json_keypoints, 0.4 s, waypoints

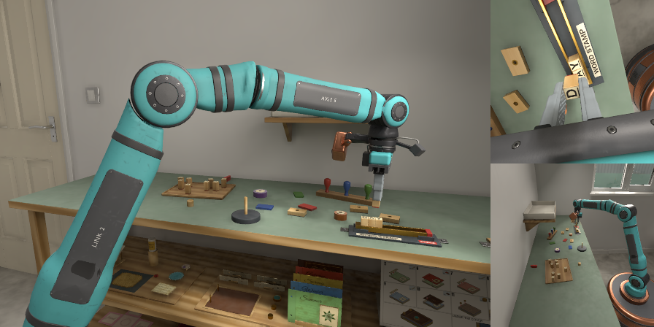R 498 -683 910, 2 1 -100, -97 26 -1, 19. Base. Camera -366 -519 1163, 95 22 -20, 23 -97 -1
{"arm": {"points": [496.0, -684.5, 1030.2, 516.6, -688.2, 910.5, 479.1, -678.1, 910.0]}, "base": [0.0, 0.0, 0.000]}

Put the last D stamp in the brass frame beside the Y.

{"arm": {"points": [487.2, -714.2, 983.9, 496.9, -714.7, 863.9, 476.9, -712.7, 864.0]}, "base": [-0.1, 0.1, 0.000]}
